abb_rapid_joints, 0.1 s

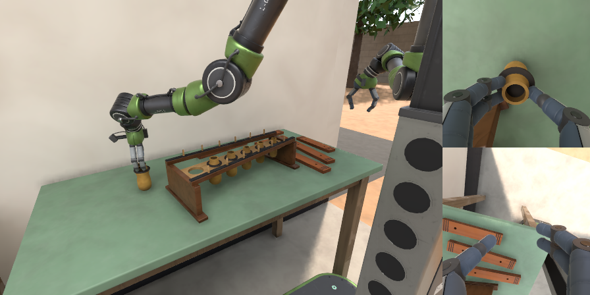R joints 46 -6 114 37 -91 117, 379 -437 208, 0 0 -100, -93 -38 0, 55, tips 0 -36 145, 12 35 147, -12 36 147. L joints 43 24 59 38 -64 111, 530 555 104, 0 0 -100, 97 -26 0, 29, tips 0 24 146, 12 -23 147, -12 -22 147. Torso joints 797. Base. Camera -305 623 475, 84 -40 -38, -45 -89 -4
T_ROB_R: MoveAbsJ [46.4,-6.2,114.2,36.8,-90.5,117.5], vmax, fine, tool0;
T_ROB_R: g_MoveTo 55.1;
T_ROB_R: Set_thumb [0.0,-36.5,145.3];
T_ROB_R: Set_index [11.5,35.4,146.7];
T_ROB_R: Set_middle [-11.5,36.1,147.0];
T_ROB_L: MoveAbsJ [42.9,23.5,58.9,37.5,-63.9,110.7], vmax, fine, tool0;
T_ROB_L: g_MoveTo 29.0;
T_ROB_L: Set_thumb [0.0,23.7,146.1];
T_ROB_L: Set_index [11.5,-22.8,147.2];
T_ROB_L: Set_middle [-11.5,-22.1,147.0];
Set_torso [796.8];
Set_base [0.0,0.0,0.0];

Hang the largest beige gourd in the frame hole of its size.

T_ROB_R: g_MoveTo 55.9;
T_ROB_R: Set_thumb [0.0,-36.7,145.3];
T_ROB_R: Set_index [11.5,36.3,146.6];
T_ROB_R: Set_middle [-11.5,36.4,147.1];
T_ROB_L: g_MoveTo 12.2;
T_ROB_L: Set_thumb [0.0,8.7,140.1];
T_ROB_L: Set_index [11.5,-11.8,143.2];
T_ROB_L: Set_middle [-11.5,-11.1,143.0];
